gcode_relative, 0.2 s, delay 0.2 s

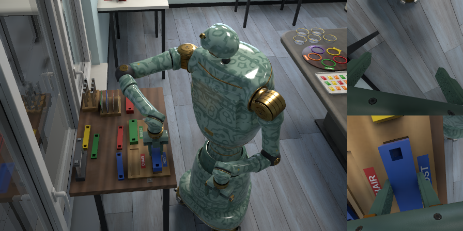R 429 -76 829, 0 0 -100, -82 57 0, 39. L 317 234 685, 0 0 -100, -18 98 0, 110. Base. Camera 1097 776 2029, -50 -55 -67, -75 66 2

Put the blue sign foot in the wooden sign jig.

T1 G91 G1 X0.2 Y0.1 Z-10.2 A0.4 B-0.1 C0.0 S29.2
